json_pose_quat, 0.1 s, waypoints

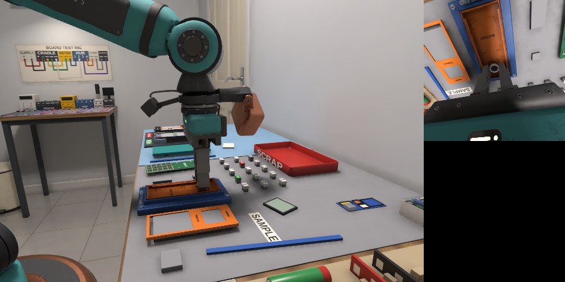R 579 -110 37, 0 0 -100, -11 99 0, 19. Camera 547 -539 211, 12 96 -24, 99 -13 -2
{"arm": {"position": [0.579, -0.110, 0.037], "rotation": [0.001, -0.053, 0.999, 0.001], "gripper": 0.019}}

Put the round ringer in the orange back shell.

{"arm": {"position": [0.579, -0.111, 0.029], "rotation": [0.002, -0.057, 0.998, 0.000], "gripper": 0.025}}
